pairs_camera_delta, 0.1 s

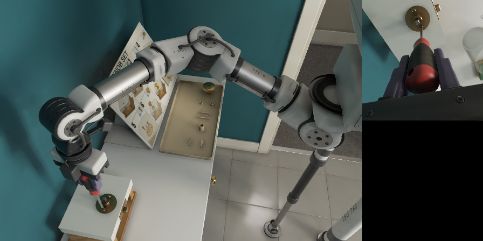R -218 149 719, 0 68 73, 92 28 -26, 33. Base. Camera 926, -1 -65 -76

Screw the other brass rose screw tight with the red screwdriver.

position x=+0 y=-4 z=-3 rotation rx=+0.0 ry=-1.9 rz=-2.3 grip=-9 | base forward=+0 left=+0 turn_left=+0.0
